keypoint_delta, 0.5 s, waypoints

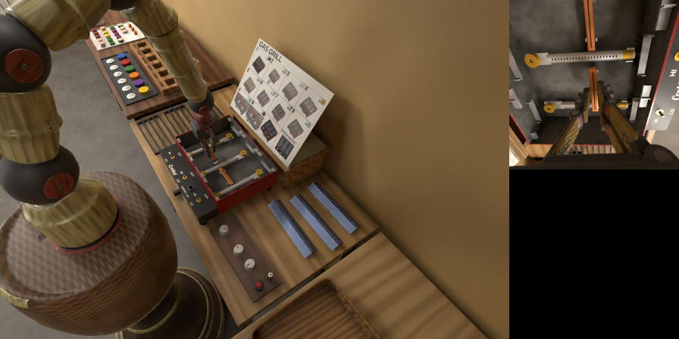R -180 838 773, -4 99 16, -85 6 -52, 13. Base. Camera 946, 0 78 62, 100 0 0

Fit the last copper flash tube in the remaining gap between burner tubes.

R503501499494501497504500503 B500500500
